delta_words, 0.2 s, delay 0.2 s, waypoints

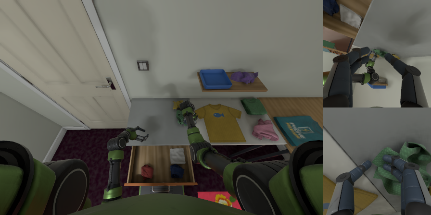R 244 874 440, -1 100 0, -92 -1 39, 25, tips 0 -22 146, 12 21 146, -12 21 147. L -123 756 295, 69 67 27, -46 13 88, 34, tips 0 26 146, 12 -25 147, -12 -25 147. Base. Head 0 55. Camera 1693, 0 82 57, 100 0 0

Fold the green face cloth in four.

R down 1 close 11t500506500i500496500m500495500 L right 1 tipaway 0t500500500i500500501m500500500 B500500500
